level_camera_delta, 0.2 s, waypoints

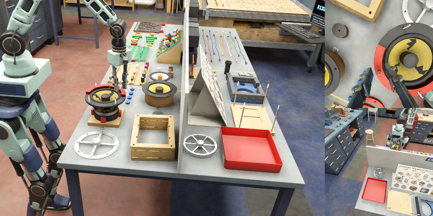R -172 676 1285, 0 100 1, -75 1 -66, 34. Base. Camera 831, 2 53 85, 100 -4 0

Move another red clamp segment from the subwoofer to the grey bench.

R500500500500500500478 B500500500
